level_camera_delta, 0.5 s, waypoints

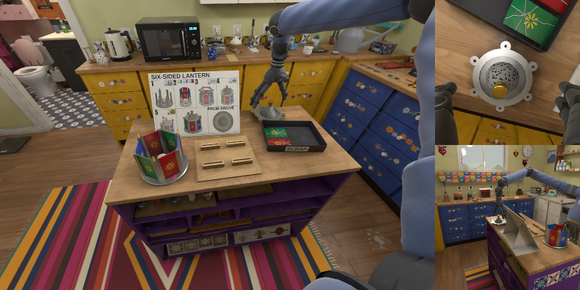R 278 452 827, 0 100 -2, -93 -1 -38, 152, tips 0 -101 171, 15 100 173, -15 99 173. Camera 555, 0 68 73, 100 0 0

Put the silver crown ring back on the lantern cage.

R511523506501504500500t500500500i500500500m500500500
